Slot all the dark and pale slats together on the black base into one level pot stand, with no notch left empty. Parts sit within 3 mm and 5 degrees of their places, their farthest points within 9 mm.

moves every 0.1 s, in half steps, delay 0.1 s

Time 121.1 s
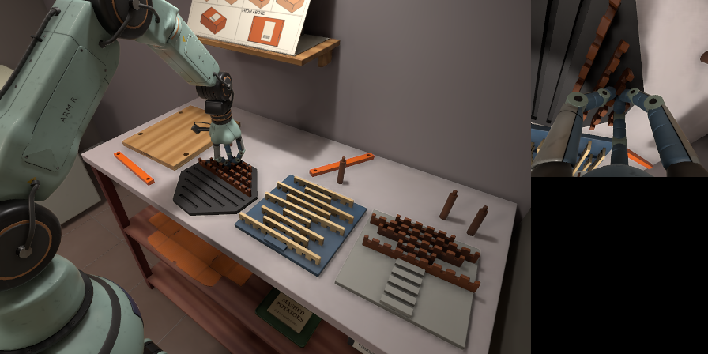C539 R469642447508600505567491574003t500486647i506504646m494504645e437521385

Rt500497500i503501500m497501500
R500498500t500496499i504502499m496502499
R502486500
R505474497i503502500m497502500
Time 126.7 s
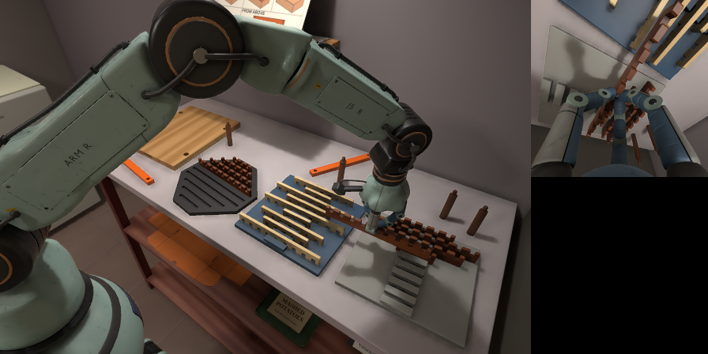C539 R554630368506599509557489581002t500487646i505504646m493504645e476524344

R392502569497504505500
R390500572499506504500
R392500571498506502500
R390502572496504503500
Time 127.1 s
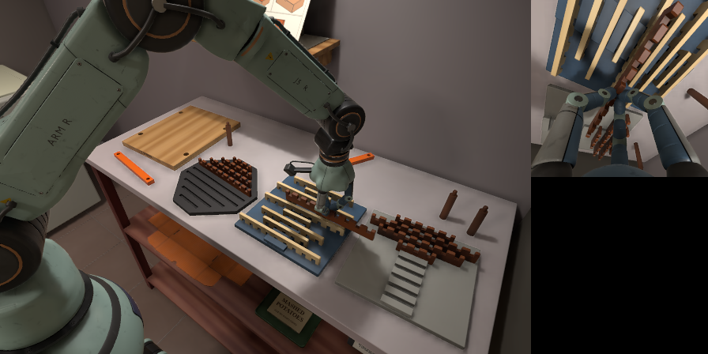C539 R527630385504600507561492579002t500487646i505504646m493504645e461512353

R390502572497504505500
R394502569499506504500
R396502568498506502500
R394502569498504502500
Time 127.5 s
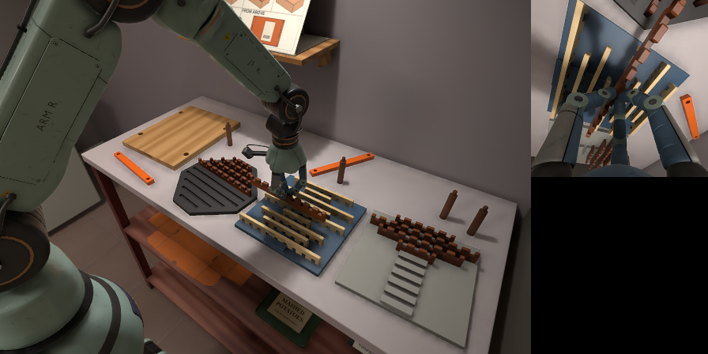C539 R503631400503600504564495576002t500486646i505504646m493504645e449507360

R394500569499504504500
R392500569497504505500
R396500570499504504500
R396504570498506502500
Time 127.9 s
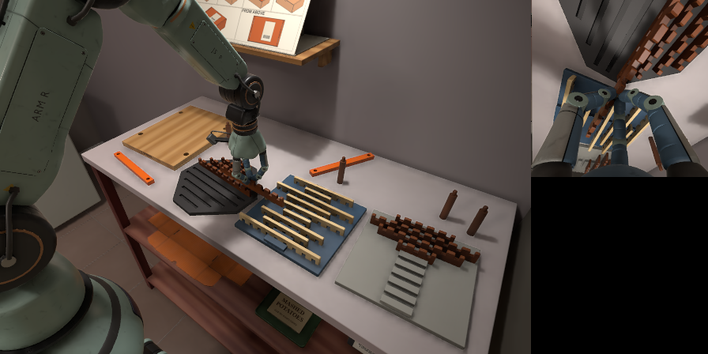C539 R483631413502600502566497575002t500486646i505504646m493504645e442506365

R414514557498506502500t500510495i490494494
R430524545
R457528529
R479528515500500502500
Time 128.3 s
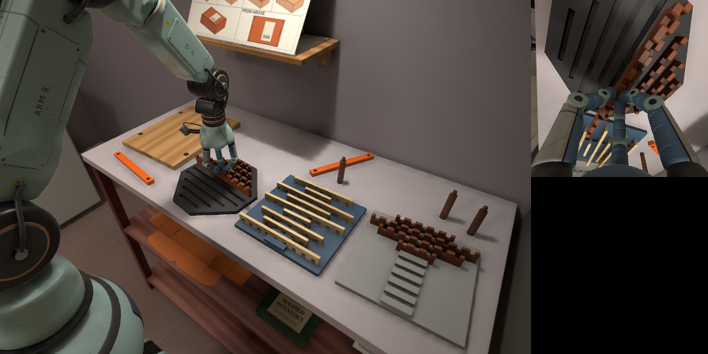C539 R462634427501600501569499572002t500487646i505504646m493504645e434508374

R493518506
hold
hold
hold
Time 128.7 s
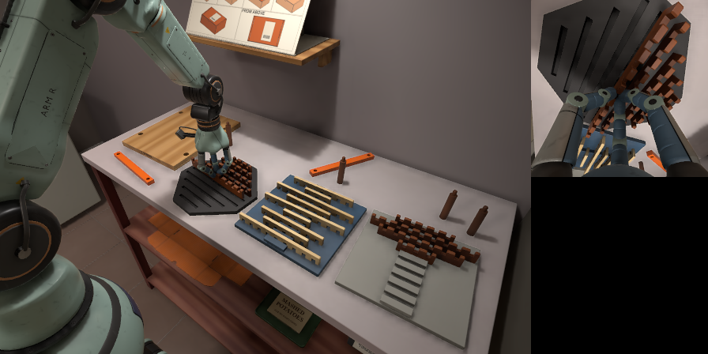C539 R460638428500600501569499572002t500487646i505504646m493504645e434510375

R497506496513500491500
R495510495521498483500
R493508495516498489500
R496506499
